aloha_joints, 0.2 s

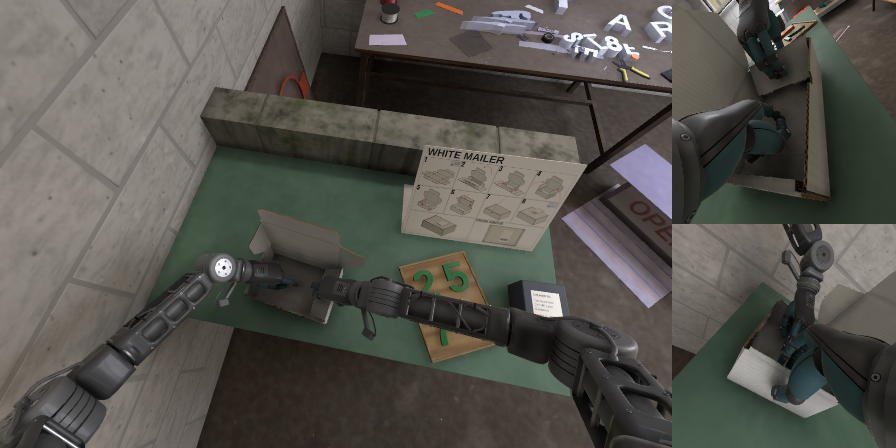R joints 28 36 -80 99 30 -25 8, 363 5 914, 7 15 -99, 43 89 16, 34, tips 15 23 124, 24 71 125, 6 72 125, -10 41 62. L joints 22 38 -56 79 83 -48 -73, 424 164 870, 0 -1 -100, -8 100 -1, 0, tips 33 -78 95, 29 -110 121, 5 -40 64, -10 -38 59. Torso joints 597. Base. Head -5 66. Camera 220 -5 1738, 41 -4 -91, -9 -100 0
[0.383, 0.665, -0.971, 1.372, 1.447, -0.839, -1.277, 0.00, 0.033, -0.078, 0.095, 0.029, -0.110, 0.121, 0.005, -0.040, 0.064, -0.010, -0.038, 0.059, 0.487, 0.636, -1.400, 1.727, 0.516, -0.437, 0.134, 0.35, 0.015, 0.023, 0.124, 0.024, 0.071, 0.125, 0.006, 0.072, 0.125, -0.010, 0.041, 0.062, 0.597, 0.000, 0.000, 0.000, -0.088, 1.151]

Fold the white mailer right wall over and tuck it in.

[0.389, 0.658, -1.004, 1.368, 1.373, -0.829, -1.219, 0.00, 0.033, -0.078, 0.094, 0.027, -0.098, 0.125, 0.005, -0.040, 0.064, -0.010, -0.038, 0.059, 0.475, 0.649, -1.394, 1.733, 0.509, -0.403, 0.133, 0.15, 0.017, 0.041, 0.120, 0.023, 0.064, 0.124, 0.006, 0.065, 0.124, -0.010, 0.041, 0.063, 0.596, 0.000, 0.000, 0.000, -0.089, 1.151]
